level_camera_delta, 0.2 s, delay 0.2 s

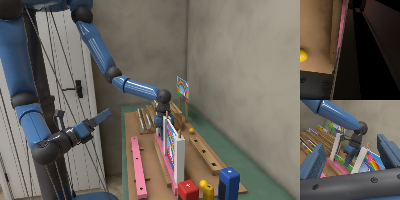R -196 272 689, 59 -19 78, 63 -49 -60, 94. L 58 483 898, 0 100 0, -99 0 -14, 8. Base. Camera 581, -1 29 96, 100 3 0

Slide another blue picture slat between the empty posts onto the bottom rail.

R500500500 L499523500500500500512 B500500500
